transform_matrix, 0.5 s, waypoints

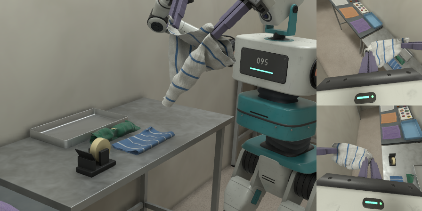R 470 -98 1299, 57 38 -73, 23 -93 -30, 10. L 471 88 1298, 57 -37 -73, -23 -93 29, 3. Base. Camera 1363 976 1446, -59 -75 -28, -79 61 3
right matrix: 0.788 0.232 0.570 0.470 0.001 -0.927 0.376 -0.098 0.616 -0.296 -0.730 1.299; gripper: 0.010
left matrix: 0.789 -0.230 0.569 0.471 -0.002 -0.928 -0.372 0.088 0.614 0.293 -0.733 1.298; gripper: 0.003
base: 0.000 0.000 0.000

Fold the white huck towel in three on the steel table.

right matrix: 0.788 0.231 0.570 0.471 0.000 -0.927 0.376 -0.100 0.615 -0.296 -0.730 1.298; gripper: 0.006
left matrix: 0.789 -0.229 0.570 0.471 -0.002 -0.929 -0.371 0.087 0.614 0.292 -0.733 1.298; gripper: 0.000
base: -0.006 0.000 -0.204
